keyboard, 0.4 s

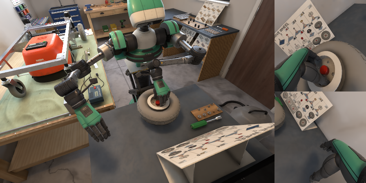R -203 496 304, 0 100 0, 74 0 -68, 95, tips 15 -8 124, 21 102 126, 4 102 125, -12 103 122, -27 100 104. L 88 572 503, 1 100 -6, -36 6 93, 46, tips 16 0 126, 16 -79 129, 6 -44 74, -10 -41 66, -21 -39 59. Base. Camera 690, -5 69 73, 100 7 0

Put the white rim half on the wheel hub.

L> d1 f3 z50 thumb 0 -1 1
